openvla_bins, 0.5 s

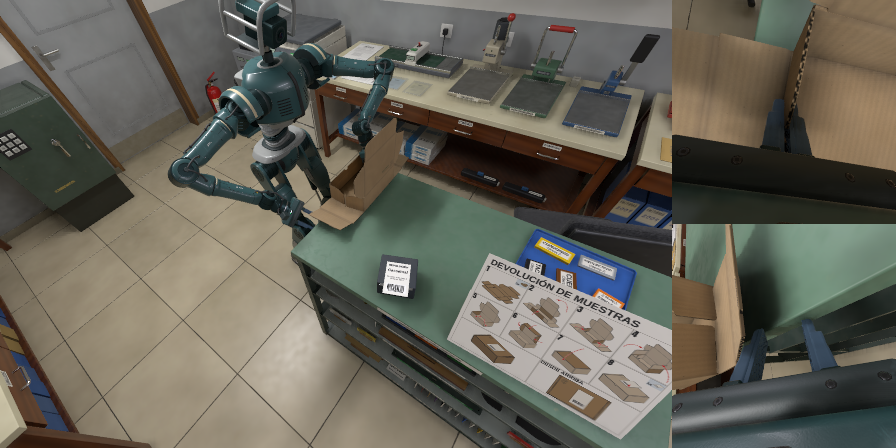R -89 -8 1240, 86 41 31, -44 89 6, 40. L 198 -246 1375, 45 77 46, -60 64 -48, 2. Base. Camera 1786, -10 -64 -76

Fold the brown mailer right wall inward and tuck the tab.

141 91 99 130 129 127 93 128 128 128 128 128 128 1 128 128 128
